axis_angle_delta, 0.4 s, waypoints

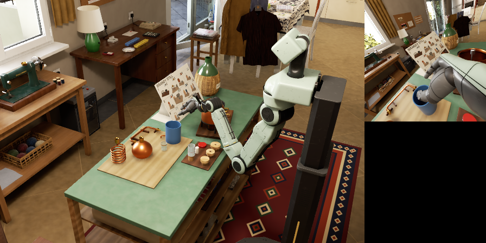R 656 -242 233, 76 22 -61, 27 -96 -1, 27, tips 19 24 148, 20 88 150, 8 53 89, -13 48 80. Base. Camera -153 1449 1314, 37 -77 -52, -90 -44 1

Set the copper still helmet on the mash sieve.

position: 6.2 11.8 -5.5; rotation: 0.16 -0.64 0.75 5.9; gripper: 2.7; thumb: 0.0 0.0 0.0; index: -0.1 0.0 0.0; middle: 0.0 0.0 -0.1; ring: 0.0 0.0 0.0
base: 0.0 0.0 0.0
